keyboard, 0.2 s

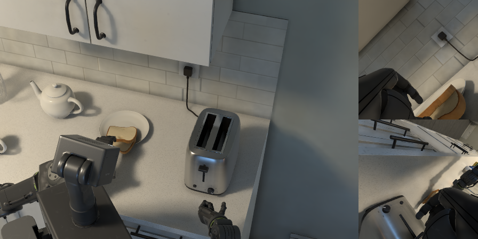R 130 1436 1039, 36 23 90, -87 43 24, 25, tips 12 13 105, 13 65 105, 6 37 62, -9 34 56, -18 33 50. L -235 1518 1372, 21 71 67, -21 70 -68, 13, tips 13 -21 105, 13 -57 105, 5 -37 62, -8 -34 56, -18 -33 50. Camera 2490, 1 71 71, 100 -1 0

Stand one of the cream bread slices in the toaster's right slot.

L> d2 f11 w5 x1
